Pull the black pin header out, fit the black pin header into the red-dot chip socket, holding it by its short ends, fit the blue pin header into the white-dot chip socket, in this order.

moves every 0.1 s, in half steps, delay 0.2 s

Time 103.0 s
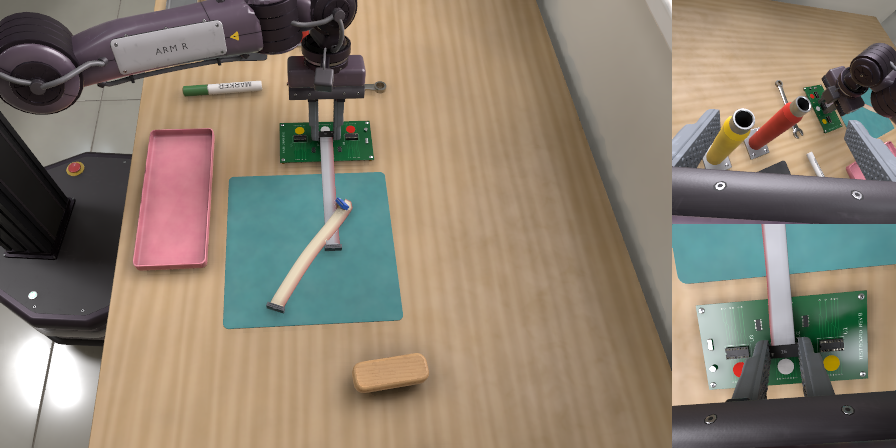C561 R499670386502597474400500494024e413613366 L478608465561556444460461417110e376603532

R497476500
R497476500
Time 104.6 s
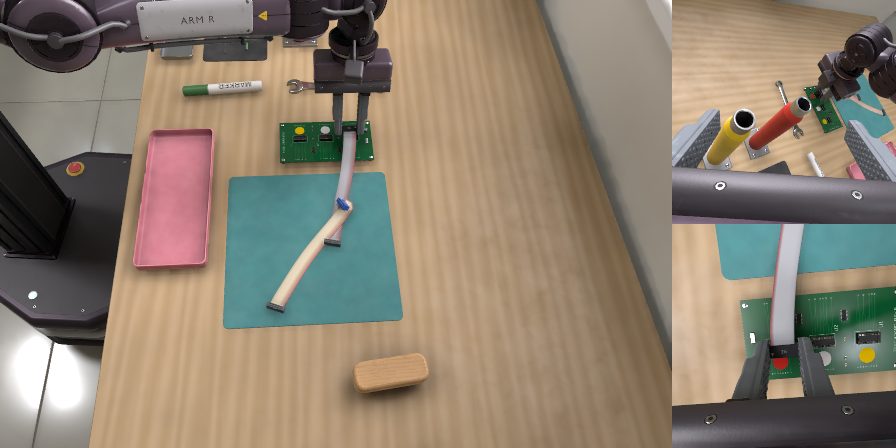C561 R509668387501597474400500494024e423599372 L478608465561556444460461417110e376603532

hold
hold
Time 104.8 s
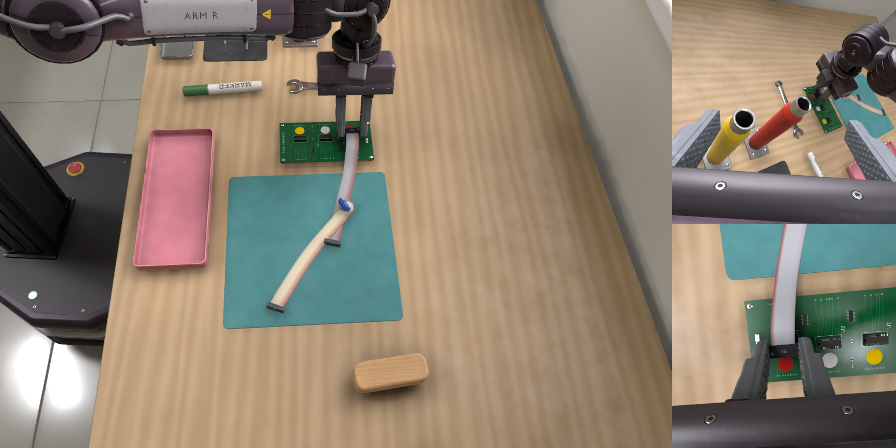C561 R509668387502597474400500494024e423599372 L478608465561556444460461417110e376603532

hold
hold
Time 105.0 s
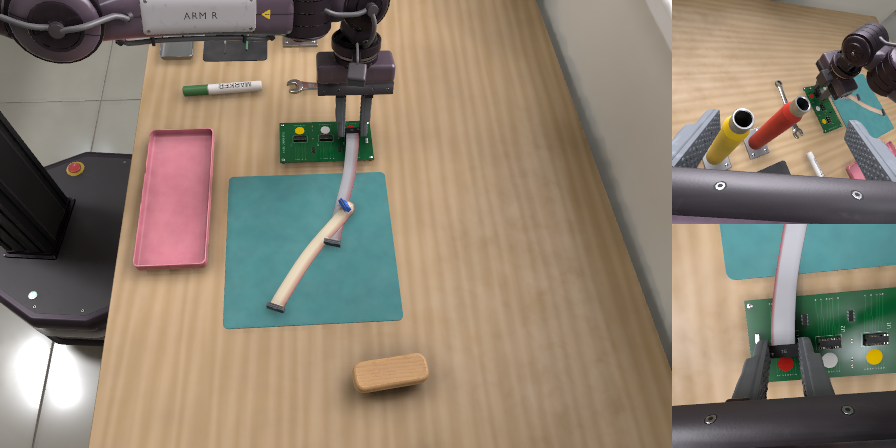C561 R509668387502597474400500494024e423599372 L478608465561556444460461417110e376603532

hold
hold
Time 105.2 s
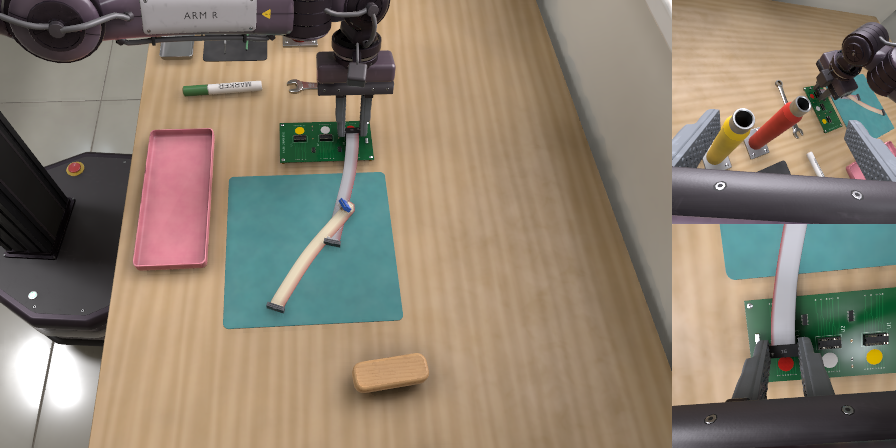C561 R509668387501597474400500494024e423599372 L478608465561556444460461417110e376603532

hold
hold
